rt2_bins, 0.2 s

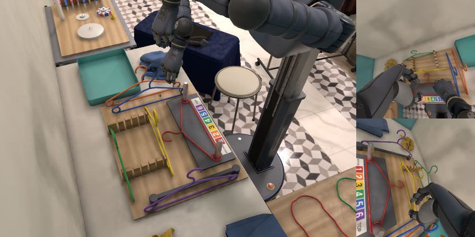R 422 -135 247, 1 -11 -99, 73 68 -7, 19, tips 15 30 125, 24 63 126, 6 64 125, -10 40 66, -22 39 59. L 464 -76 501, -34 -16 -92, -84 -39 38, 24, tips 15 -28 124, 23 -66 125, 6 -66 125, -10 -40 66, -21 -39 59. Base. Camera 752 750 1111, -23 -59 -77, -93 37 0

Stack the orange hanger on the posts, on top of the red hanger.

0 144 105 152 122 135 162 204 128 128 128 128 128 128 128 128 128 128 128 128 128 128 128 128 128 128 128 128 128 191 128 128 128 128 128 128 128 128 128 128 128 128 128 128 128 128 128 128
